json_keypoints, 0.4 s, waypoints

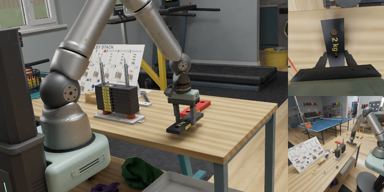R 473 -153 827, 7 0 -100, -6 100 0, 55. Base. Camera -554 -801 1294, 74 61 -28, 61 -79 -9
{"arm": {"points": [464.1, -153.1, 946.6, 474.8, -190.1, 826.9, 470.6, -115.3, 826.8]}, "base": [0.0, 0.0, 0.000]}

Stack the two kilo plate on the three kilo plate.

{"arm": {"points": [465.0, -115.8, 1092.7, 466.5, -148.9, 972.9, 480.5, -85.9, 973.1]}}
